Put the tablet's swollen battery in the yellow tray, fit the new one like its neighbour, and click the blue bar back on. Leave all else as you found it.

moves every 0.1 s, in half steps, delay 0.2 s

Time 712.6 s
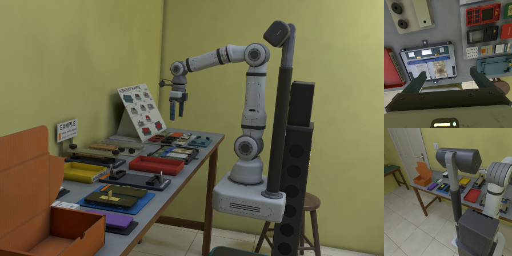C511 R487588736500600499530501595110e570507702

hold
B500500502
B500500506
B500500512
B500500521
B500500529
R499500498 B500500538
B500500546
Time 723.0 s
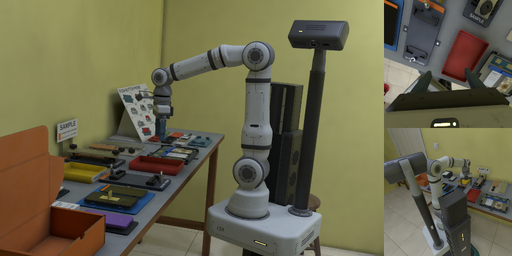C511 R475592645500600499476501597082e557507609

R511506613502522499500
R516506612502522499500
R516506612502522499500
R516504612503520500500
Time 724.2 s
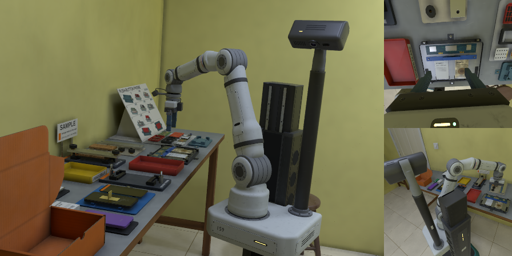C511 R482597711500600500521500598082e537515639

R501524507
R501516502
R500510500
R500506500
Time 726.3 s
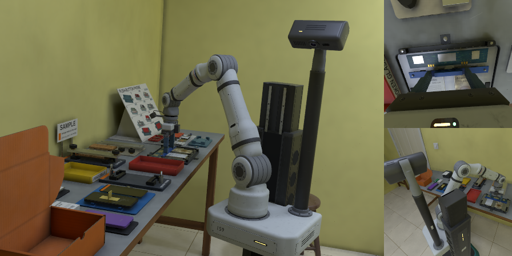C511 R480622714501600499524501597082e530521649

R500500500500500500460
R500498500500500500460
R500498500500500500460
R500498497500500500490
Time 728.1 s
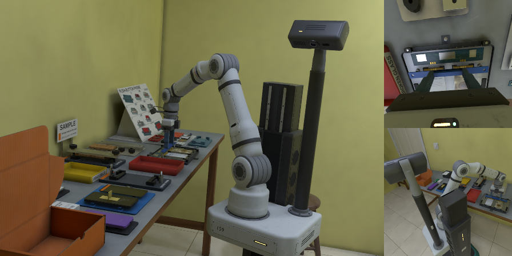C511 R480617714500600499524501597070e531520647

hold
hold
R484500505
R462500509
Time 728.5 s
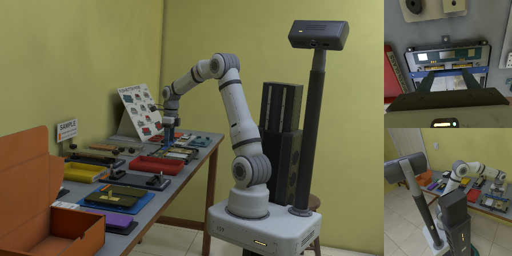C511 R480615714500600499524500597069e531519646

R434500516
R415502520501500502500
R407506524
R416512522
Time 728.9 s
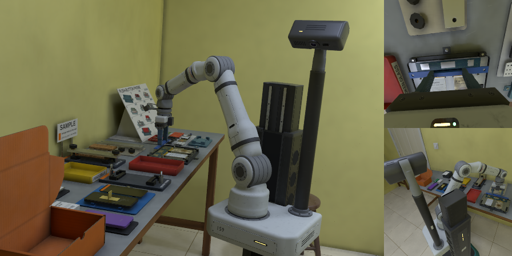C511 R470615716501600499524501597069e527522649

R441528515
R468544507
R488544504
R497538502
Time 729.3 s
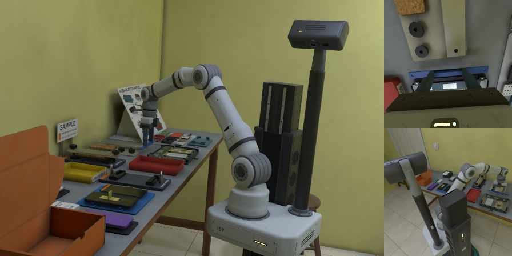C511 R455619720500600500524500597069e516531656

R500526500
R500518500
R502508499
hold
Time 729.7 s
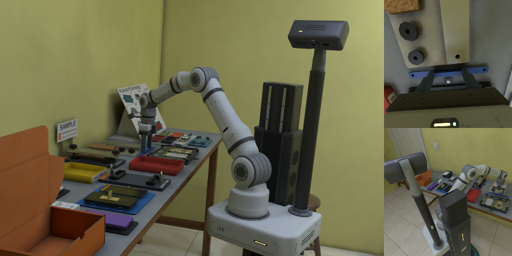C511 R454627721500600500524500597069e513534658

hold
R500502500500500500511
hold
hold
hold
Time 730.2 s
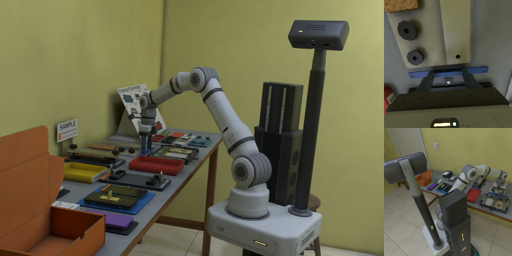C511 R454627721500600499524501597069e513534658

hold
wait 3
R500480500500500500486
R504460499
R523448500
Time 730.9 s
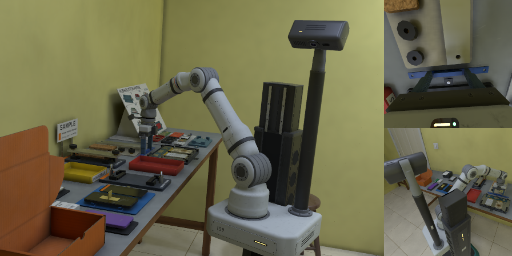C511 R454627721500600499524501597080e513534658

R547450502
R575466503
R595484502
R604494503
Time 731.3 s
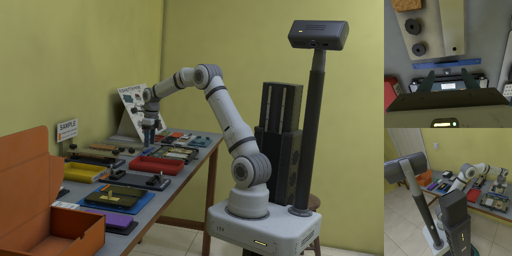C511 R459618721500600499524501597066e518530656

R598498503
R585500502
R572500502
R557502502
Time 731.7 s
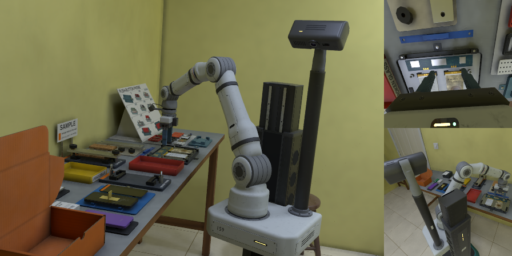C511 R480616721499600499524501597066e530522652

R541504501
R526510500
R516514501
R507514499
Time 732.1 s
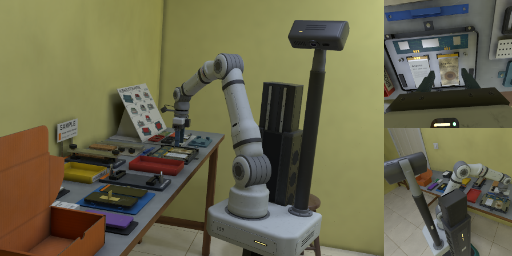C511 R492617722499600499524501597066e536519650

R500510500
hold
R500502500
hold
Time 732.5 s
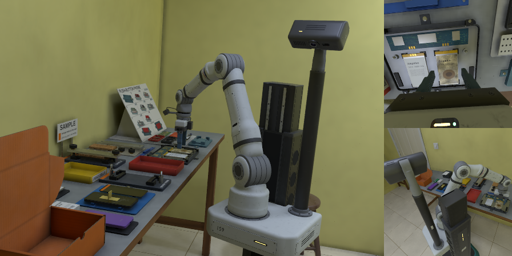C511 R494619722500600499524501597066e536519650

hold
hold
R500510500
R500520500
R502522499
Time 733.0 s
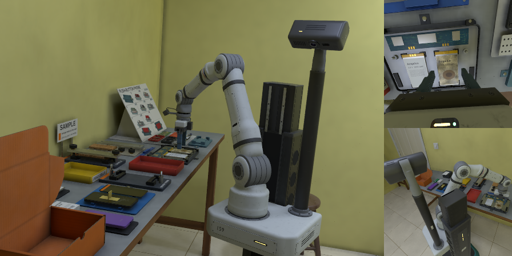C511 R494620722500600500524501597066e536520650

R502518499
R500512500
R498508501
hold
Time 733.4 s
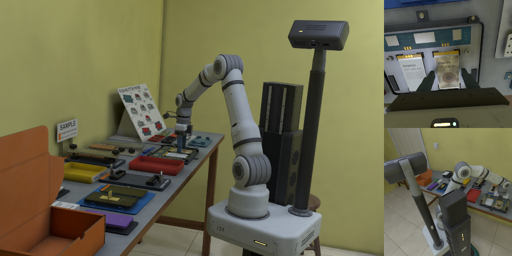C511 R495624722500600499524501597066e535520652

R500500500
R500500500500500500497
hold
hold
hold
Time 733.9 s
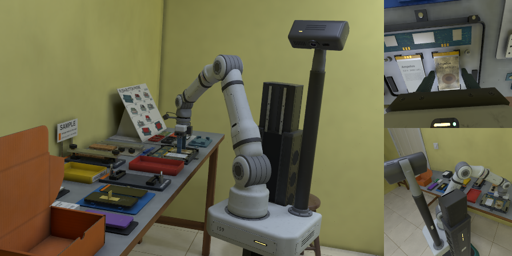C511 R495625722500600499524501597066e535521652

R500498500500500500497
hold
R500500500500500500497
hold
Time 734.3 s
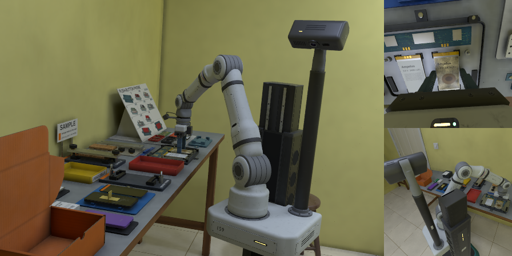C511 R495625722500600499524501597060e535521652

R500500500500500500497
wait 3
R500486500
R499466498
R494442492
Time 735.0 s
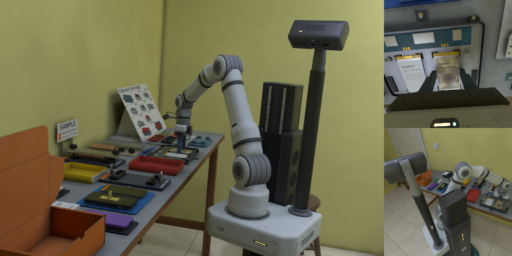C511 R495625722500600499524501597058e535521652

R487426483
R466426463
R448442442
R433464426
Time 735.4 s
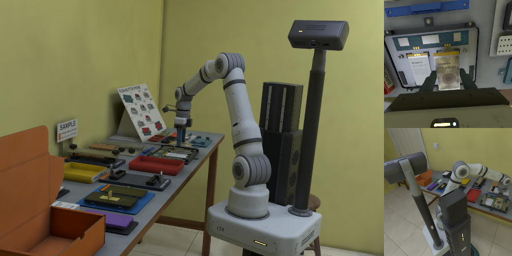C511 R493614720500600499524501597058e537518647

R426482418
R421494414
R421498414
R424500415
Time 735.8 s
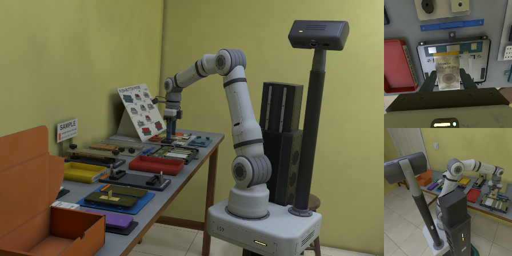C511 R480605705500600500524500597058e536515638

R424500415
R421500414
R421502414500498503500
R423502413
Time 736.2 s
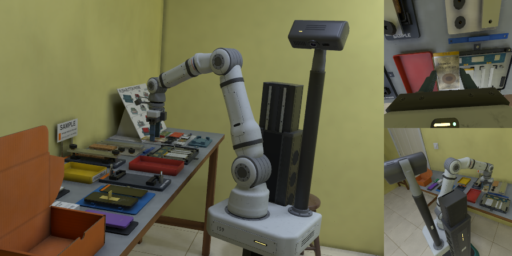C511 R464605687500600500524500597058e531514632

R424500415
R422500416
R422500416
R423500413
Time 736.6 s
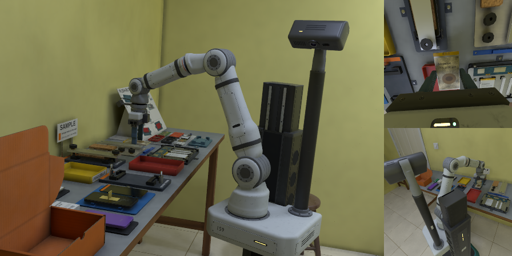C511 R447605669500600500523500597058e525516627

R423500413
R424500415
R424500415
R422500416
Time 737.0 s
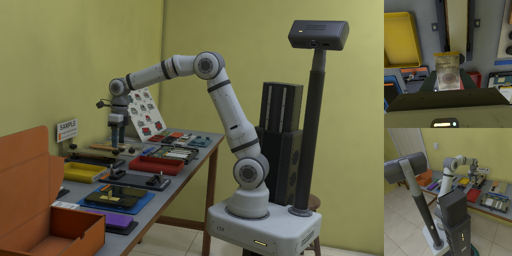C511 R431605650500600500523500597058e515519623

R422502416
R425506416
R432512421
R449526444
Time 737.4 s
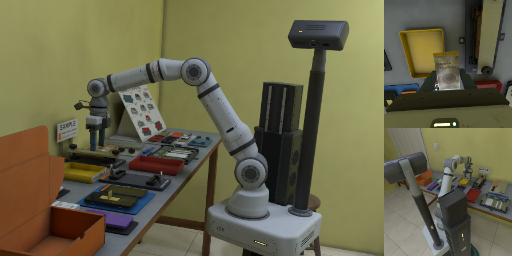C511 R414605632500600500523500597058e503525618

R469538466
R486536485
R496524495
R500512500
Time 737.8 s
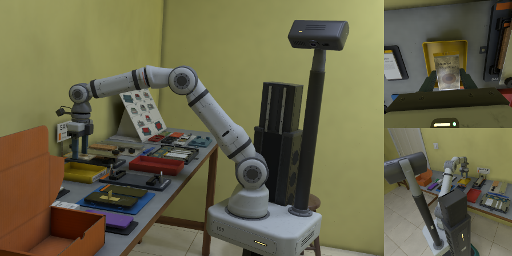C511 R403611619500600500523500597058e494533613

R500506500
hold
hold
R501498502
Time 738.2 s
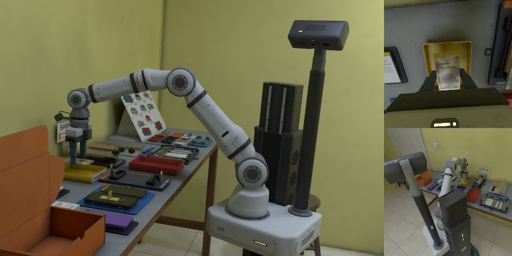C511 R402614618500600500523500597058e492534613

hold
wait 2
R506512501500502500500
R510528500500504500500
R510540500500504500500
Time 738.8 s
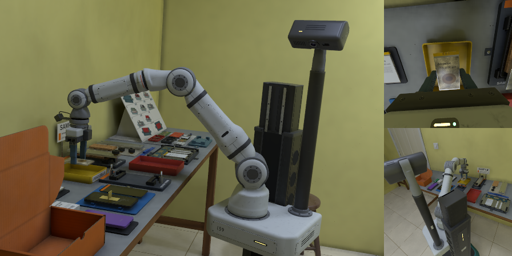C511 R403614619500600500523500597058e493533613

R507544499500504500500
R503538500
R500528500
R501518502
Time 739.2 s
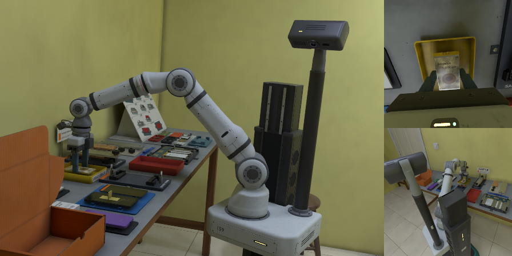C511 R404623619500600500526500597058e492534613

R500510500
R500504500
hold
hold
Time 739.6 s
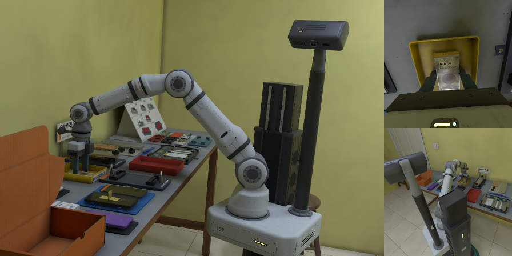C511 R404627619500600500526500597058e491535613

R500500500500500500508
hold
hold
hold
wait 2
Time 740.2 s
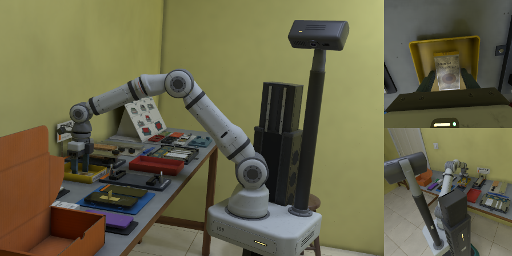C511 R404627619500600500526500597066e491535613

R500480500
R502458499
R498436491
R492430476
R481446446
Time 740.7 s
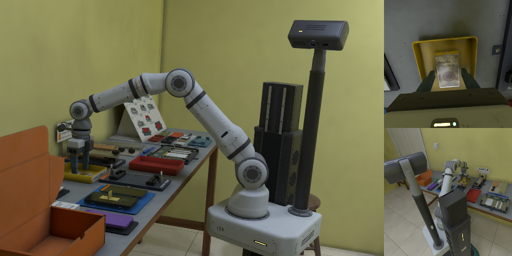C511 R404623619500600500526500597066e492534613

R475468418
R469488400500498500500
R466496397
R466500397
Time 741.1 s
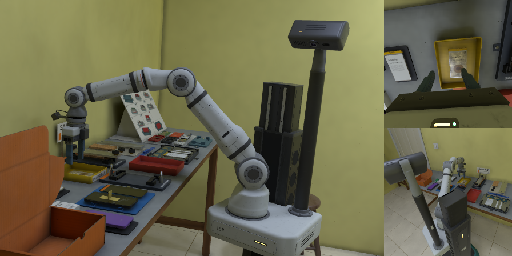C511 R401611608500600500526500597066e492534608

R467502402
R471502414
R477502427
R482504443
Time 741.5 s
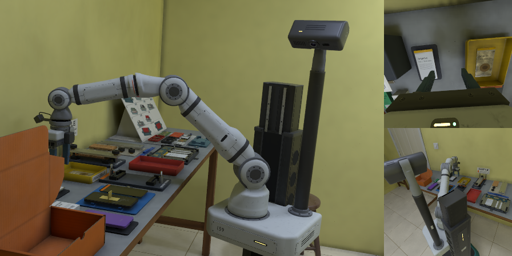C511 R394611586500600500525500597066e485541598

R487508457498498501500
R490514475
R496516485
R498514494
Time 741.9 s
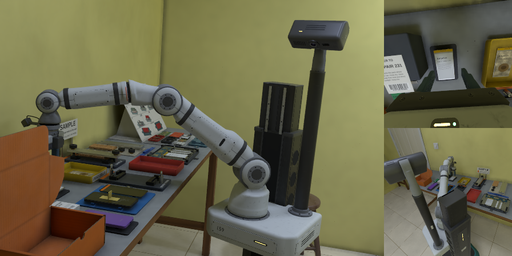C511 R390612573499600500525500597066e481548592

R500510500
R501506502
hold
R500500500
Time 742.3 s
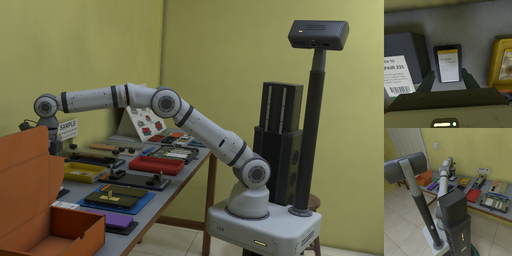C511 R389615571499600499524501597066e480549591

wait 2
R501516502
R502534503500498500500
R501538504
R501532502
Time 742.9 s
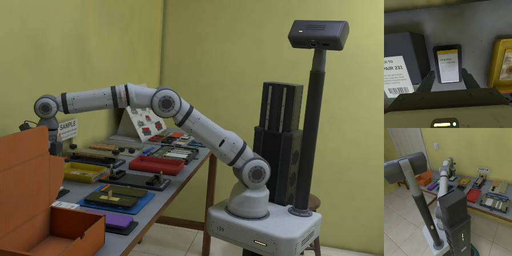C511 R389616571499600499524501597066e480549591

R501524502
R500516500
R500506500
R500502500
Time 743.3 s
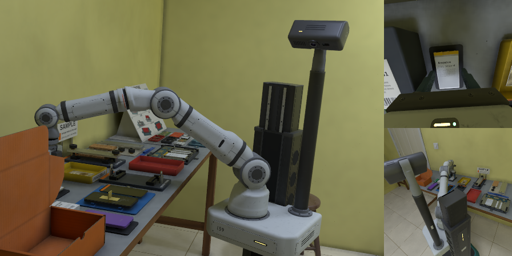C511 R390624572499600499524501597066e480550591

hold
R500500500500500500497
hold
hold
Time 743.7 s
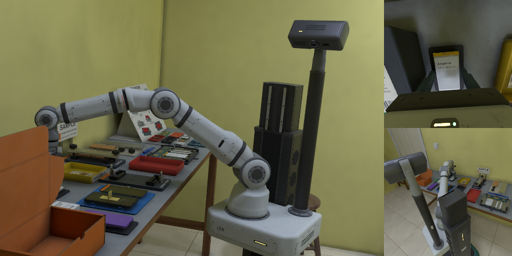C511 R389625572499600499524501597066e479550591

R500500500500500500497
hold
R500498500500500500497
hold
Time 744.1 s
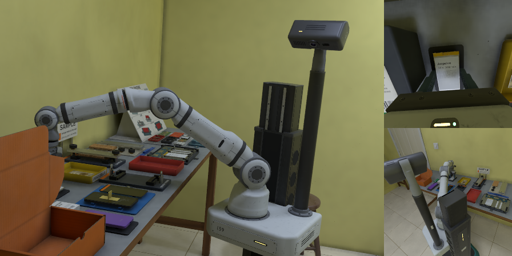C511 R389625572499600499524501597060e479550591

R500498500500500500497
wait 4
R501482502
R501460502
R502438503
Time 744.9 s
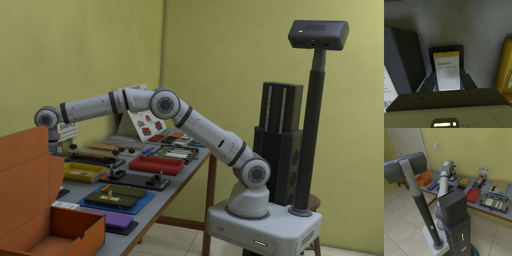C511 R389625572499600499524501597058e479551591

R509428511
R522434531
R539450553
R552472574
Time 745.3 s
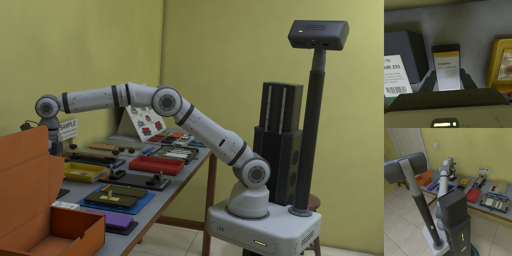C511 R390613573499600499523501597058e481548592

R559488586
R563496591
R564498589
R565498591
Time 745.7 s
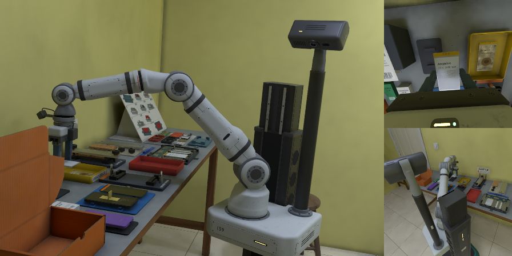C511 R400606587499600499524501597058e492534600

R565498591
R563498591
R563498591502500499500
R563498591
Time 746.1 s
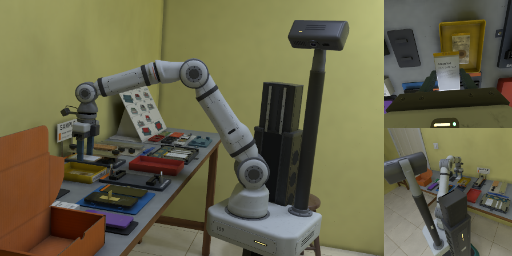C511 R414606607499600499524501597058e504524608

R565498591
R565498591
R564498589
R563498591
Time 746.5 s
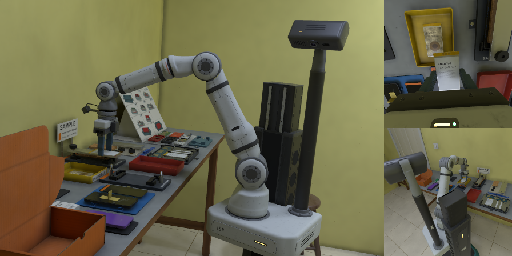C511 R427606626499600499524501597058e515518615

R563498591
R565500591
R565500591
R563498591
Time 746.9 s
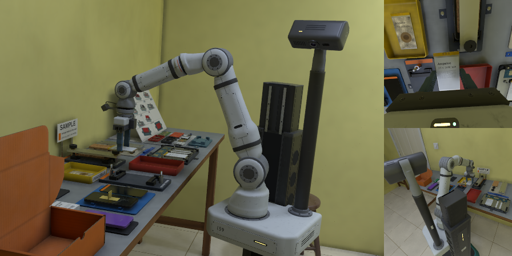C511 R441606646499600499524501597058e524514620

R563498591
R565498591
R565498591
R563498591500500497500
